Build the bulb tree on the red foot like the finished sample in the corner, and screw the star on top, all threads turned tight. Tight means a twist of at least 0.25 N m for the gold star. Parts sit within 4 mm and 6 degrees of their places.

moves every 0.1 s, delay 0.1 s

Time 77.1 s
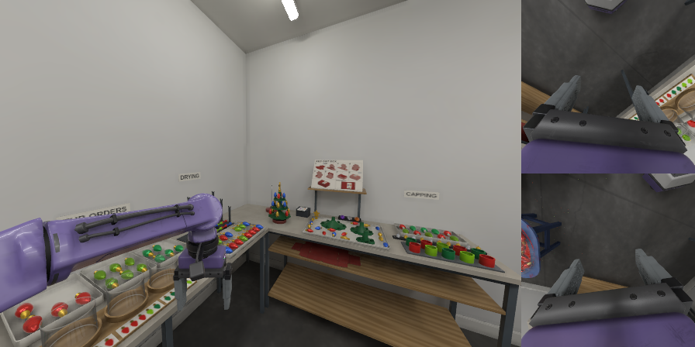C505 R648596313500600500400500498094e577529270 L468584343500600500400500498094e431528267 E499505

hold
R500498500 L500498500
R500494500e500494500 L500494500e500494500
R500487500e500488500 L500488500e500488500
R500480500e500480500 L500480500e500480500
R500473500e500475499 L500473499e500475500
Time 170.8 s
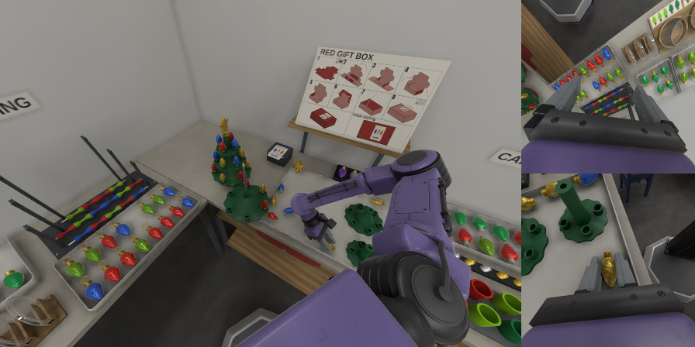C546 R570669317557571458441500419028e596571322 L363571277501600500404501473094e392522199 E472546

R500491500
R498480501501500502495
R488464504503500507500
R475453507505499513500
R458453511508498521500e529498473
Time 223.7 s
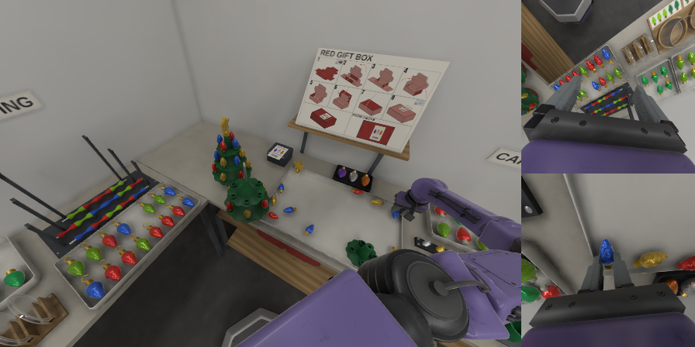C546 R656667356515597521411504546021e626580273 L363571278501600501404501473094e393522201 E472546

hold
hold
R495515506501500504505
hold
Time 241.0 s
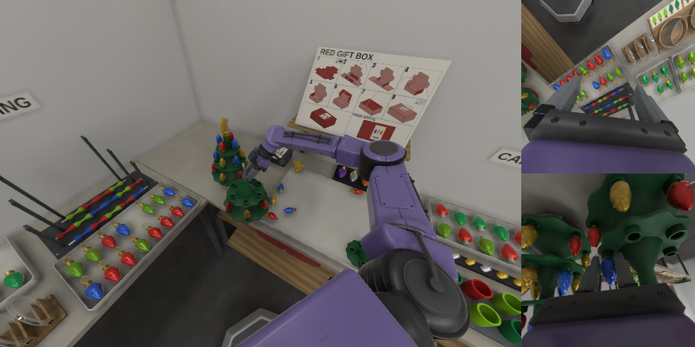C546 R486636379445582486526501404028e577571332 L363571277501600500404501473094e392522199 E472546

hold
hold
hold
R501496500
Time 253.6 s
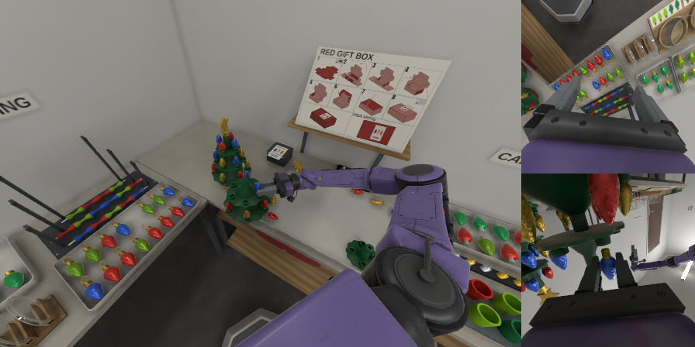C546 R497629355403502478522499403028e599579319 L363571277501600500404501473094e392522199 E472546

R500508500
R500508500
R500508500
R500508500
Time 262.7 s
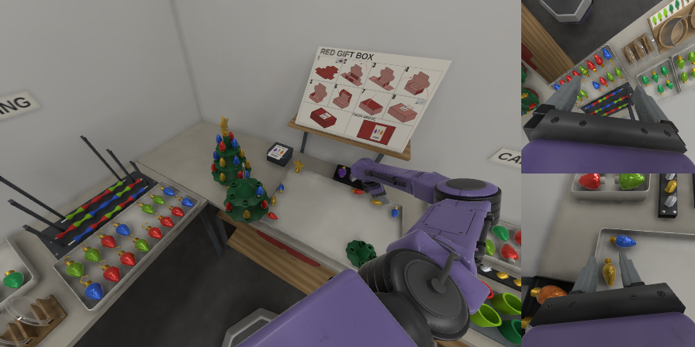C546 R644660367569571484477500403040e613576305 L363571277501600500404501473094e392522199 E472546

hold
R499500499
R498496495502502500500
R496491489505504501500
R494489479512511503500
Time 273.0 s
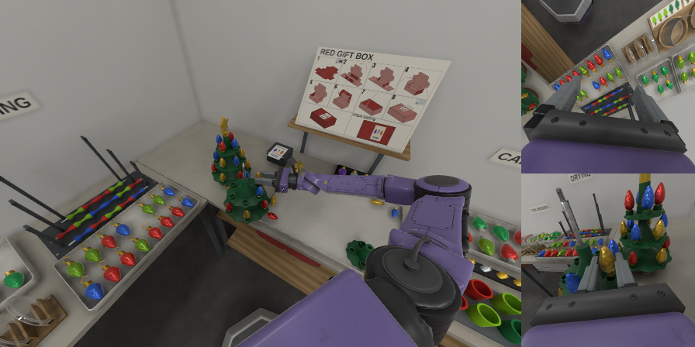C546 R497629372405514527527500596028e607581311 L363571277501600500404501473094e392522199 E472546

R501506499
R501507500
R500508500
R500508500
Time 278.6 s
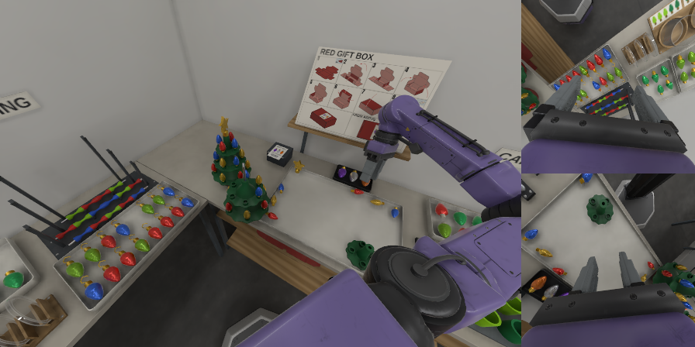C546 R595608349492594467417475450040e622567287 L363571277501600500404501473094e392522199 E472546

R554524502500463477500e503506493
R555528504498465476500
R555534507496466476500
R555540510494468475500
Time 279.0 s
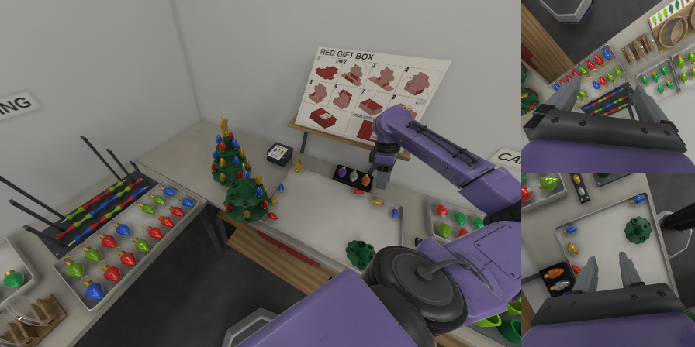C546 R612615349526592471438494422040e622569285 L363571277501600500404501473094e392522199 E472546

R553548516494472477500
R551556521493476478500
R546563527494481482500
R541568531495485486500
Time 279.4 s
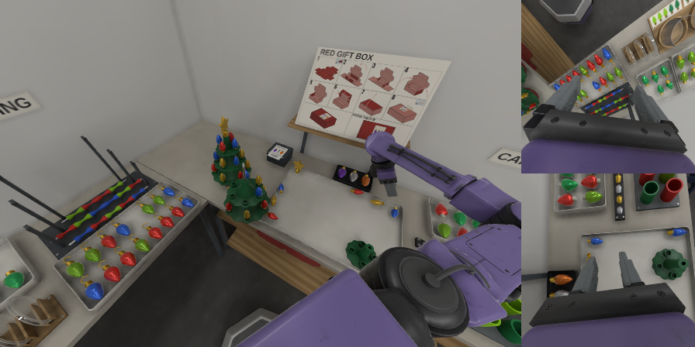C546 R630631354558579479465500406040e622574288 L363571277501600500404501473094e392522199 E472546

R534568533497489491500
R528564532499493494500
R521553528500495497500
R515541522
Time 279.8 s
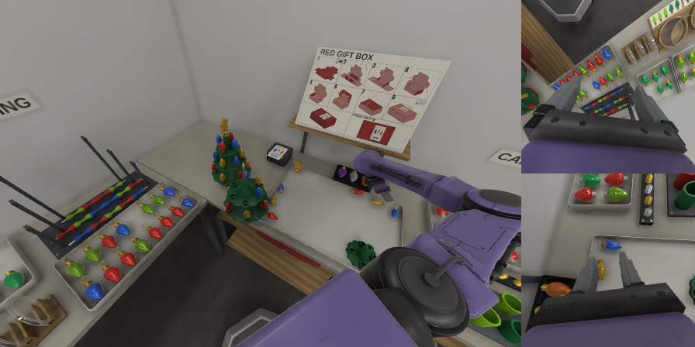C546 R640651363567572482475499403040e615576300 L363571277501600500404501473094e392522199 E472546

R509528515
R505517509
hold
R501504502
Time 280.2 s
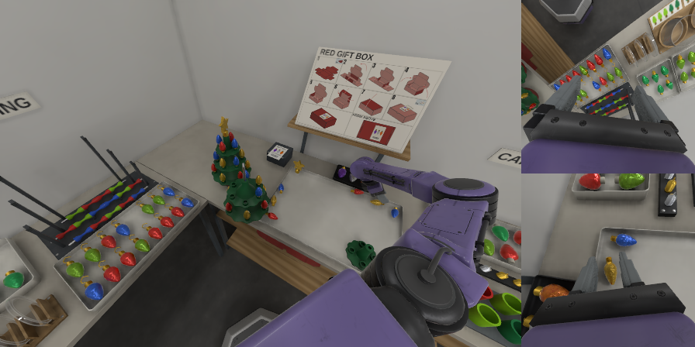C546 R643660368568571483476500403040e612577306 L363571277501600500404501473094e392522199 E472546

hold
hold
hold
R499505499
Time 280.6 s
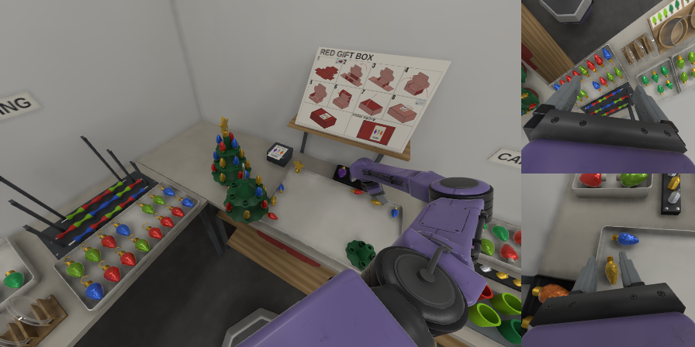C546 R643661368568571484477500403040e611577306 L363571277501600500404501473094e392522199 E472546

R498511497500500499500
R498517497
R499520498
R500520499
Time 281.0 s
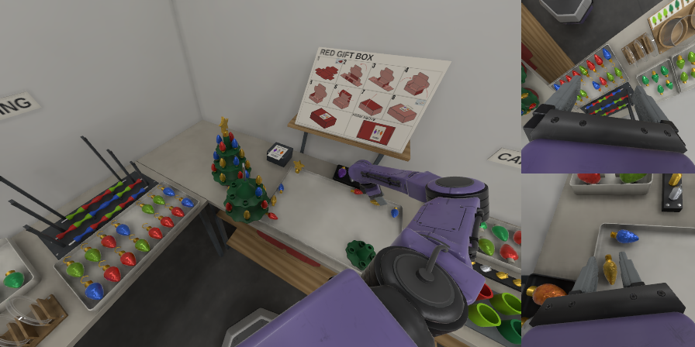C546 R643665367569571484477500403040e610578308 L363571277501600500404501473094e392522199 E472546

R500517500
R500513499
R500508500500500500495
hold
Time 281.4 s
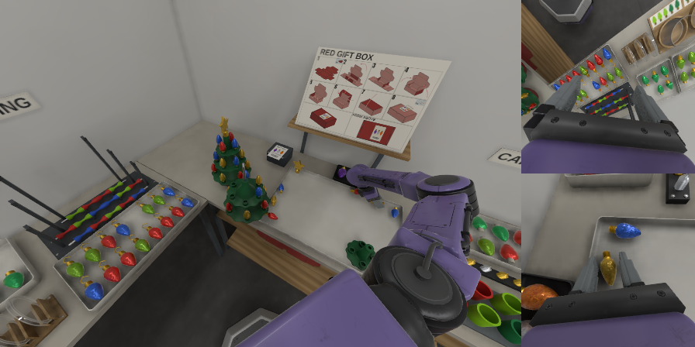C546 R643669367569570484477500403034e608579310 L363571277501600500404500473094e392522199 E472546

R500502500500500500495
hold
R500501500500500500495
R500500500
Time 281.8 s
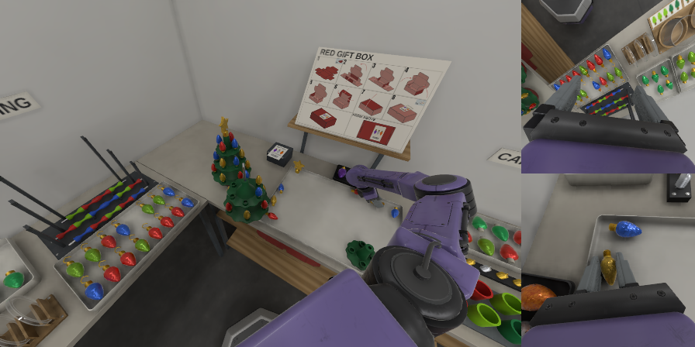C546 R643670367569570484477500403028e608580310 L363571277501600500404501473094e392522199 E472546

R499499499
R497493496
R495483491500500500495
R489466482
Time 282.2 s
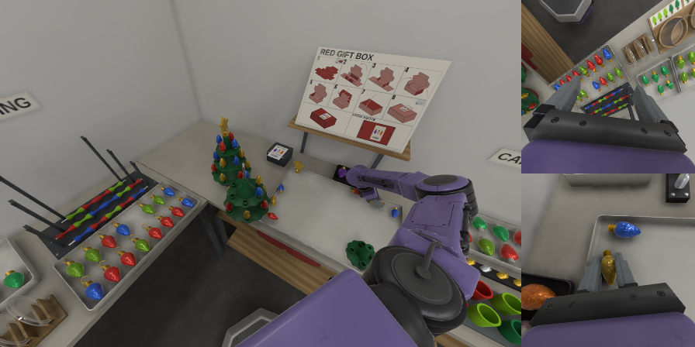C546 R642669366569570483477500403028e609579309 L363571277501600500404500473094e392522199 E472546

R483450474501500501500
R475438468502501501500
R469431466504502502500e530491445
R462430466506503503500e524492449
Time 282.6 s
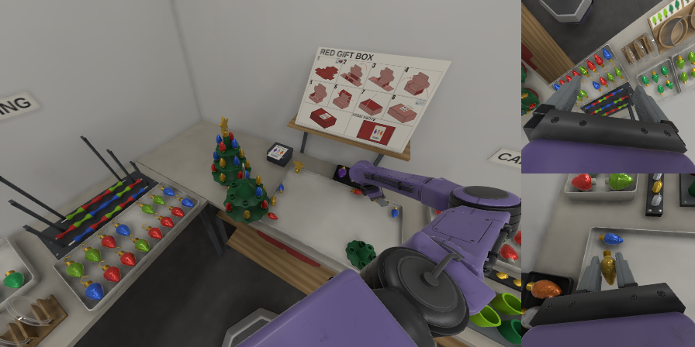C546 R636652358568572485476502403028e619576294 L363571277501600500404500473094e392522199 E472546

R455432468508503504500
R448437472511504505500
R441442475513506507500
R434449480516507509500
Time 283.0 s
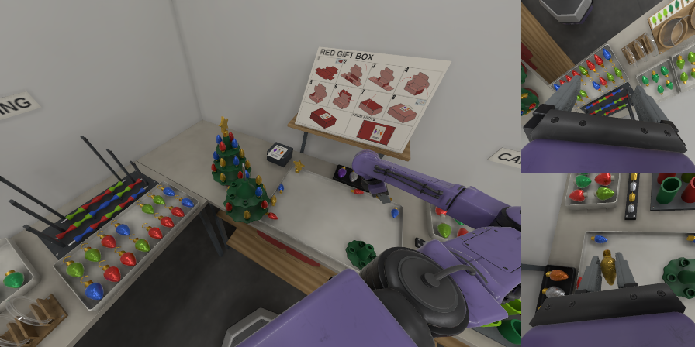C546 R623635350564576490474510404028e623574283 L363571277501600500404500473094e392522199 E472546

R429455485518508511500
R424461491519509513500
R421466497520510514500
R419472503520511516500
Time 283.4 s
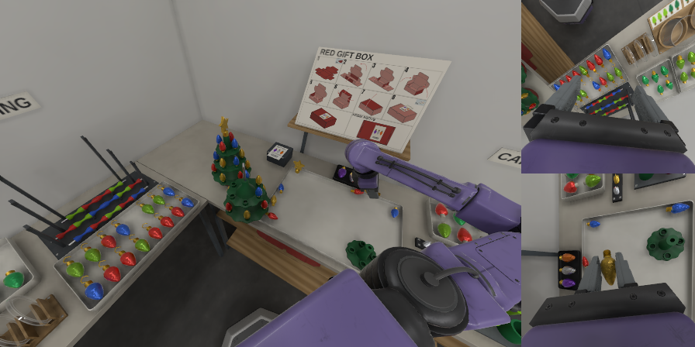C546 R599620346553585502462526411028e624571281 L363571277500600500404500473094e392522199 E472546

R417476509521511516500
R416481514520512518500
R414484516520512518500
R413487517519511519500
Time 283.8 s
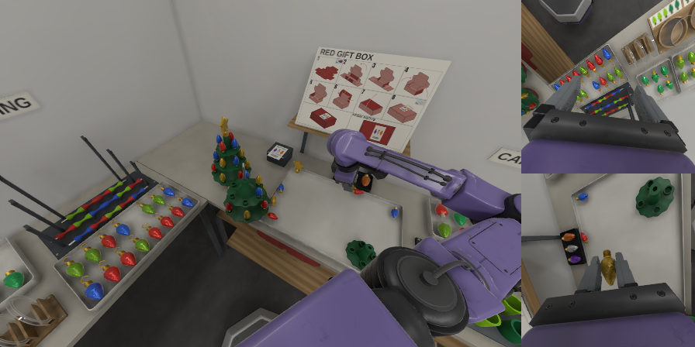C546 R577614349541590515449536422028e621571288 L363571277500600500404500473094e392522199 E472546

R412489516519511519500
R411491514519511520500
R411493512518511520500
R410496508518511521500
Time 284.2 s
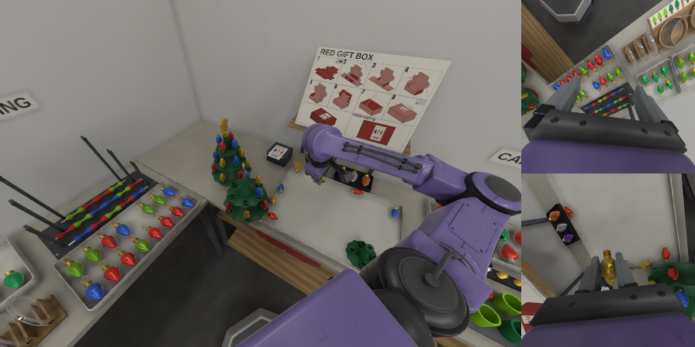C546 R548610355525592531432539439028e611571307 L363571277500600500404500473094e392522199 E472546

R410498505517511522500e459503545
R410501501517511523500e457505542
R411503497516511524500e453507539
R412506494516511525500e452509535 Le500500500
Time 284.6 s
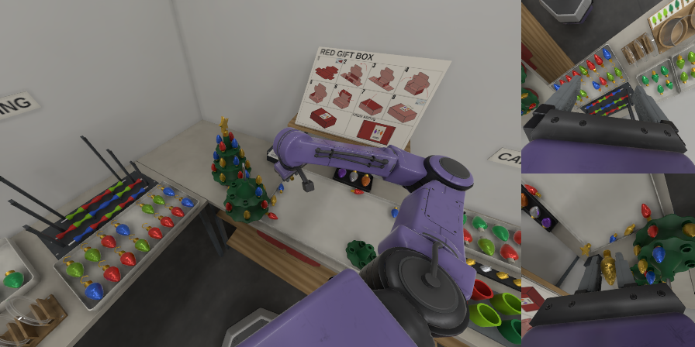C546 R525609356512589544419534453028e602571317 L363571277500600500404500473094e392522199 E472546

R414510490516511526500e449512532
R420517485515511528500e453516526
R428526481515510528500e456524520
R445537479512508525500
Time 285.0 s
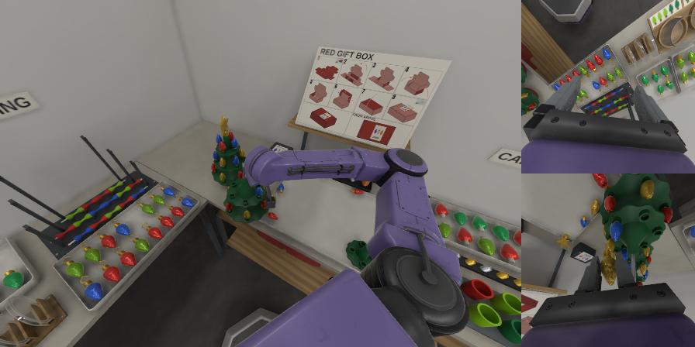C546 R497613353494580560406515470028e584576329 L363571277501600500404500473094e393522199 E472546

R462545480509506520500
R479545485506503514500
R489538490
R495527495501500504500
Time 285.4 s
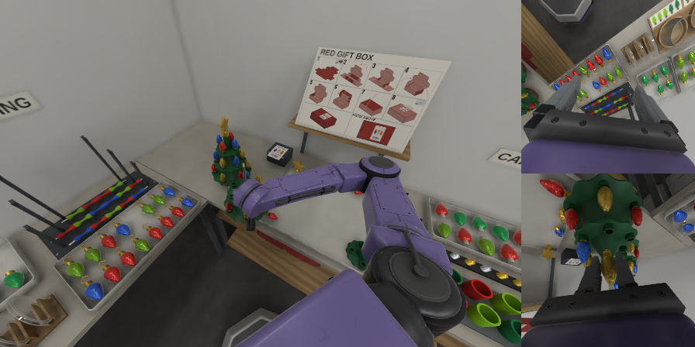C546 R488627348484572567403501475028e578584330 L363571277501600500404501473094e392522199 E472546

R498516497
R499509499
hold
hold
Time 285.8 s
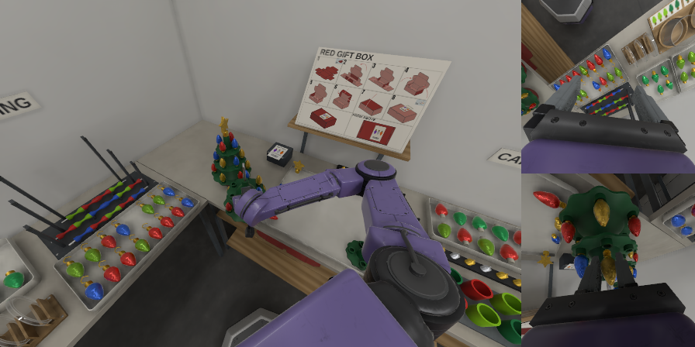C546 R487631348483572567403500475028e578586330 L363571277501600500404501473094e392522199 E472546

hold
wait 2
R499501499500501500500
R498503498
R498505499
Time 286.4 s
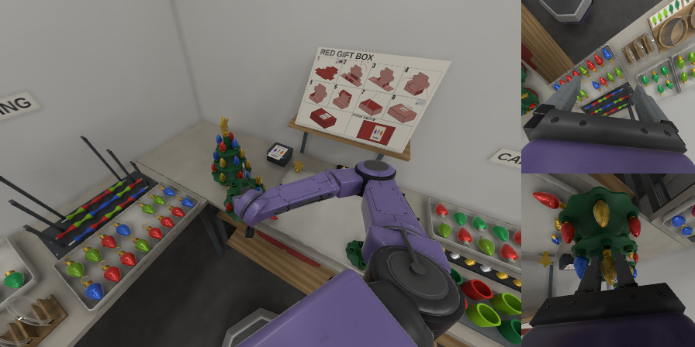C546 R487631348483572567403500476028e578586330 L363571277501600500404501473094e392522199 E472546

R499507499
R500508500
R500508499
R500508500
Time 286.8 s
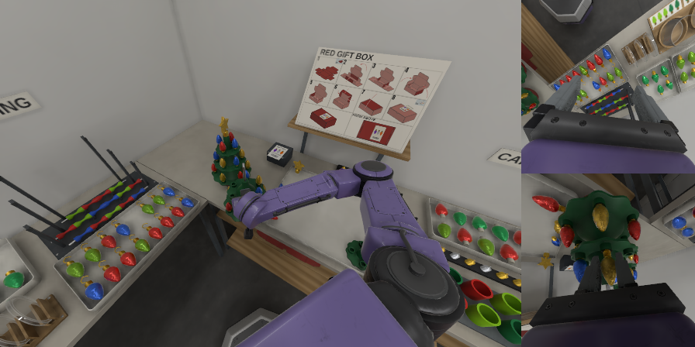C546 R486633347483572567403500476028e577587330 L363571277501600500404501473094e392522199 E472546

R500508500
R500509499
R500507500
Re501505499
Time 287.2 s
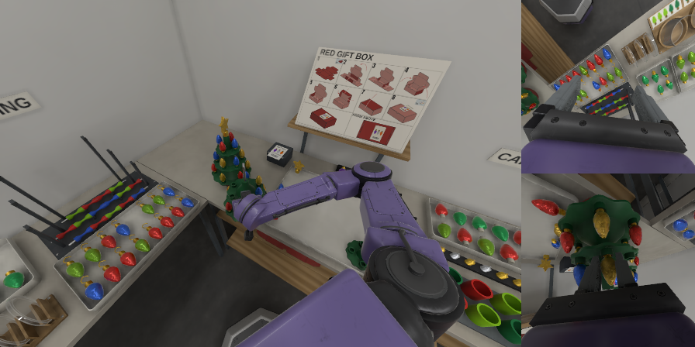C546 R486636347483572567403500476028e577587330 L363571277501600500404501473094e392522199 E472546

hold
hold
hold
hold
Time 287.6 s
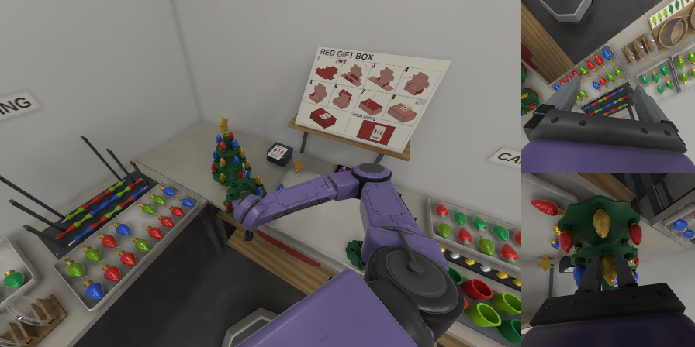C546 R486636348483572568403500476028e577588330 L363571277501600500404501473094e392522199 E472546

hold
hold
hold
hold
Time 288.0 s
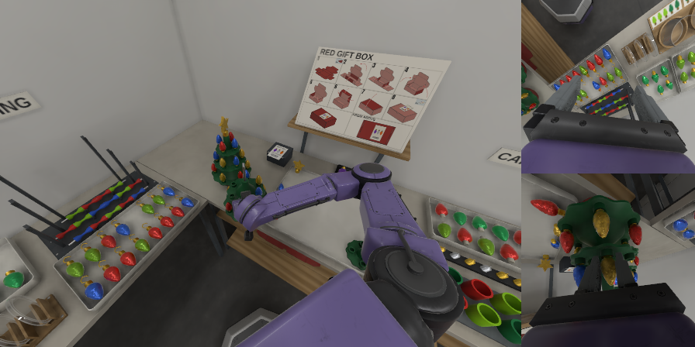C546 R486636348483572568403500476028e577588330 L363571277501600500404501473094e392522199 E472546

hold
hold
R504502500499499500500
R507502500499497500500
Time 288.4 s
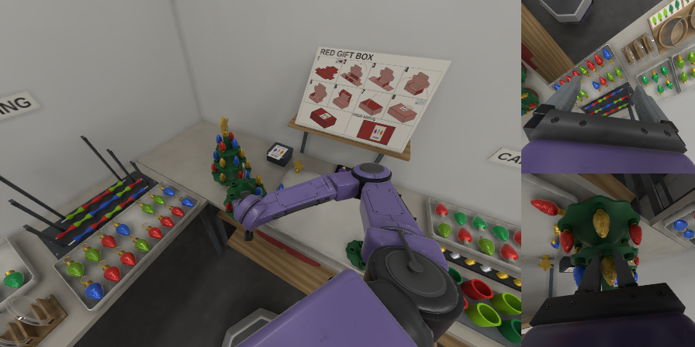C546 R486636348483572568403500476028e577588330 L363571277501600500404501473094e392522199 E472546

R513502501499493500500
R518501503499490500500
R522501506499488500500
R523501508500487500500
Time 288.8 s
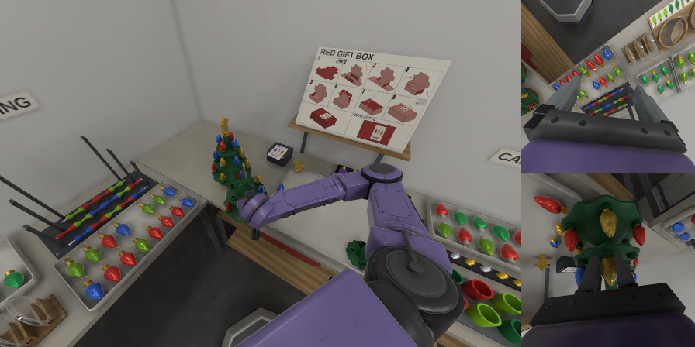C546 R491636348477572566405499468028e586586327 L363571277501600500404501473094e392522199 E472546

R522501511500486500500
R520501514500486500500
R519501516500486500500
R517501518500486500500
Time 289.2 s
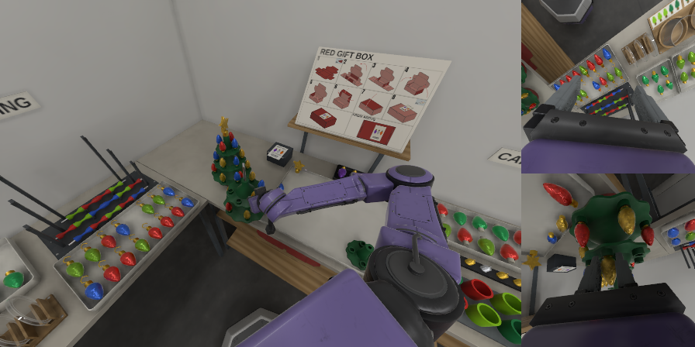C546 R497636352468572562411499454028e597582320 L363571277501600500404501473094e392522199 E472546

R515501521499486500500
R512501522499486499500
R509501524499487499500
R507501524500487499500
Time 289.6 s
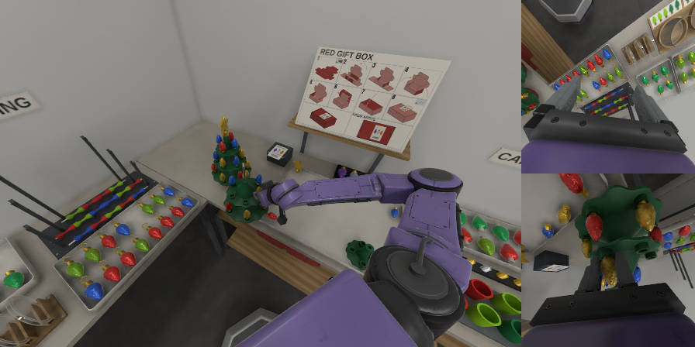C546 R501636358459572556419499442028e604579315 L363571277501600500404501473094e392522199 E472546

R504501525500487500500
R501501526500486500500
R497500525500486500500
R495500524500487500500
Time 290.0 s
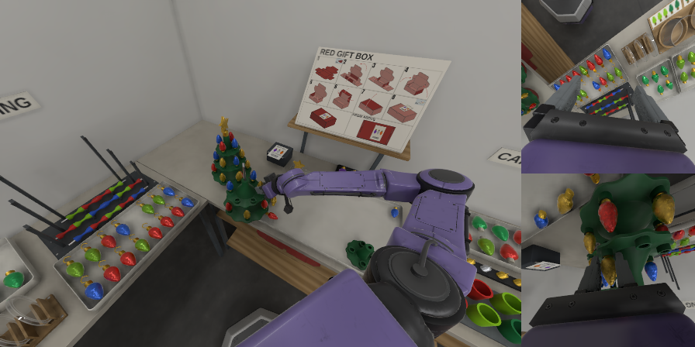C546 R501636366452572549428499431028e606578313 L363571277501600500404501473094e392522199 E472546

R494500520501489500500
R494500516501492500512
R496500510501495500500
hold
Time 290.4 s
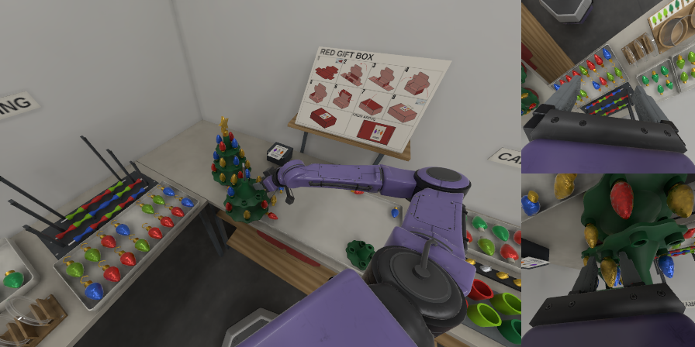C546 R500636371447572545435500424040e604577314 L363571277501600500404501473094e392522199 E472546

hold
R500499500
R503495497498500499500
R509492493494500498500
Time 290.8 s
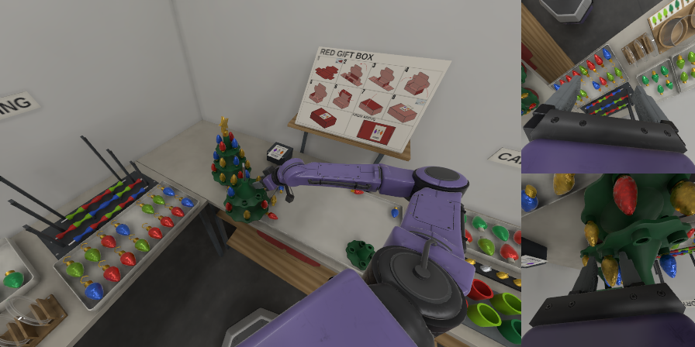C546 R499636371447572544436500423040e604577315 L363571277501600500404501473094e392522199 E472546

R522490486486502496500
R536491478478504493500
R549493472472507491500
R559496468468509490500
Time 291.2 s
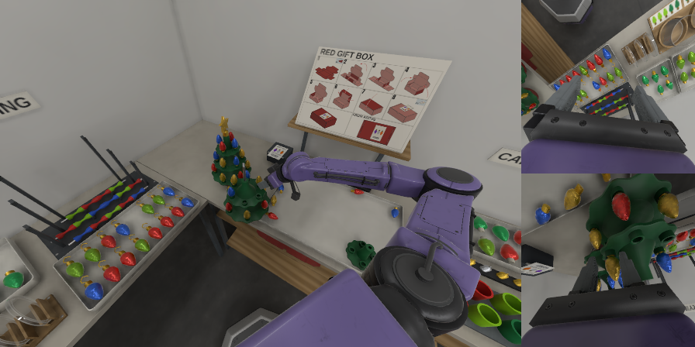C546 R508633366452582532433490427040e608575310 L363571277501600500404501473094e392522199 E472546

R568498469468512490500
R574500472470514490500
R578501477474517489500
R581503481477519489500
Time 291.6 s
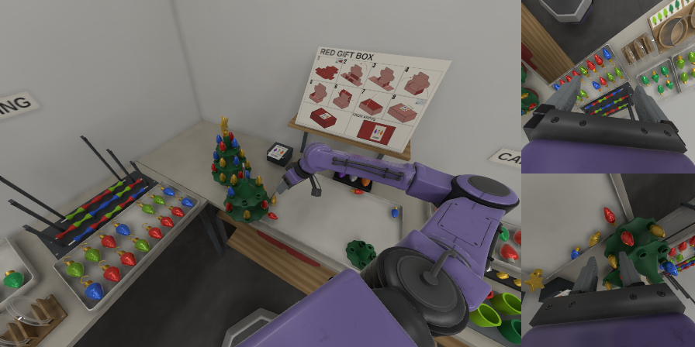C546 R529633357464593511422477442040e615573301 L363571277501600500404501473094e392522199 E472546

R584503485481522490500e520493462 Le500500499
R585504489484523490500
R587505492487525490500
R587506495490525490500
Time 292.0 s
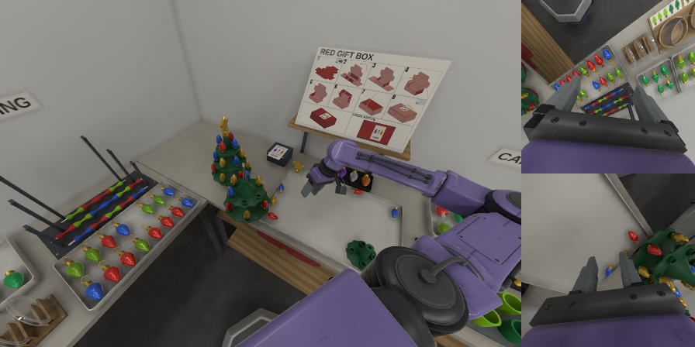C546 R554634354475597500409476466040e621571289 L363571277501600500404501473094e392522199 E472546

R588507497493526491500
R588508498496526491500
R588508499498527491500
R588509499500526491500
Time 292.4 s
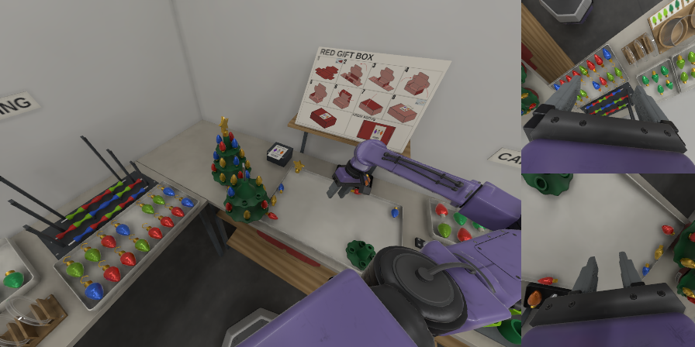C546 R581636353483599500402483493040e624569277 L363571277501600500404501473094e392522199 E472546

R587510499502526491500
R587511499504526491500
R586512498505526491500
R586514498506525492500
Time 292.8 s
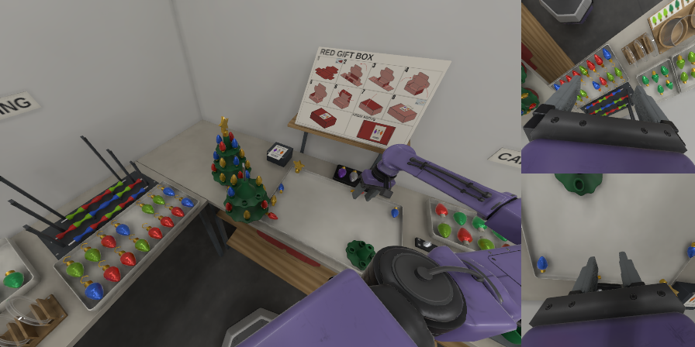C546 R607639353493600506402492520040e625568268 L363571277501600500404501473094e392522199 E472546

R586516497507524492500
R585519497508524492500
R584525498508523491500
R580531500508521491500
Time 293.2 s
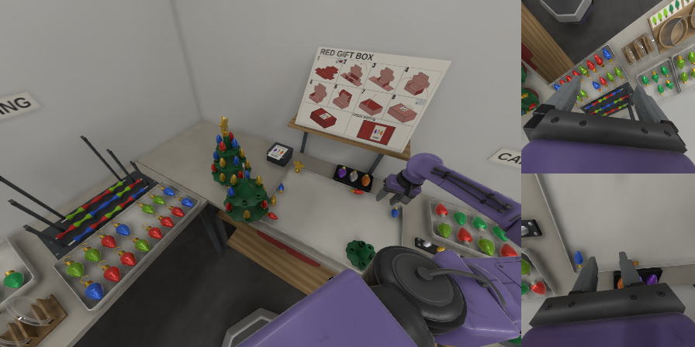C546 R630644352502599513409496541040e626568264 L363571277501600500404501473094e392522199 E472546

R569538506507517493500
R555541511505513494500
R537538514504508496500
R523532514
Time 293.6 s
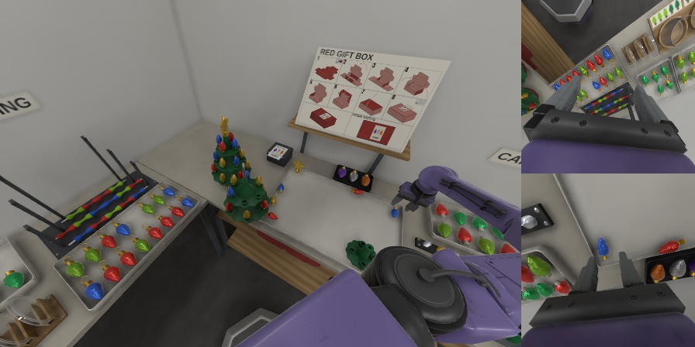C546 R652656354512598518419500558040e625571268 L363571277501600500404501473094e392522199 E472546

R512522511
R505513507
hold
hold
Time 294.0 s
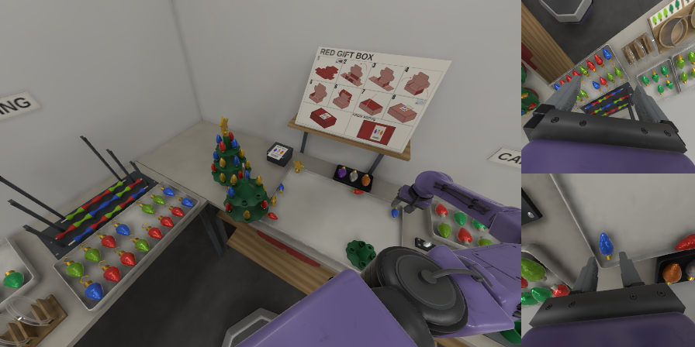C546 R655662356514597519419500559040e625573273 L363571277501600500404501473094e392522199 E472546

hold
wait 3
R500504500
R500509499500501500500
R500513499
